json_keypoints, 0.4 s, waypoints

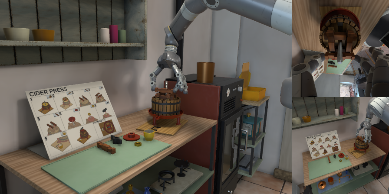R 693 15 192, -12 35 -93, -96 -28 1, 86, tips 0 -57 176, 30 94 176, 0 52 178, -30 95 176. Camera -27 891 381, 68 -70 -20, -72 -70 0
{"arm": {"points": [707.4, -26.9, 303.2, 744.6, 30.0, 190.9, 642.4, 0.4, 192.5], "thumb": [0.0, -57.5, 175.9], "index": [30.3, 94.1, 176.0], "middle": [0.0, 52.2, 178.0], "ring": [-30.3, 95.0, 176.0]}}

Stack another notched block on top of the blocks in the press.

{"arm": {"points": [707.7, -27.9, 293.9, 737.7, 27.0, 181.8, 649.9, 1.6, 183.1], "thumb": [0.0, -41.3, 174.9], "index": [30.3, 94.2, 175.9], "middle": [0.0, 28.3, 175.0]}}
